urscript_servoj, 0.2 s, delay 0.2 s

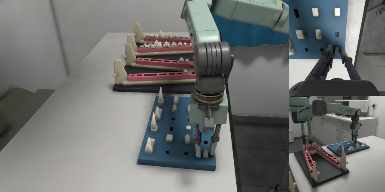R joints -3 107 -97 97 -74 82 10, 557 410 48, 0 0 -100, -100 4 0, 22. Torso joints 618. Camera 599 960 538, 16 -84 -52, -99 -15 -7
servoj([-0.0458, 1.8657, -1.6882, 1.6943, -1.2910, 1.4236, 0.1745])
rq_move(209)
set_torso([0.618])

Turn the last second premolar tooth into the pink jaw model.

servoj([-0.0459, 1.8558, -1.6998, 1.6991, -1.3027, 1.4111, 0.1779])
rq_move(237)
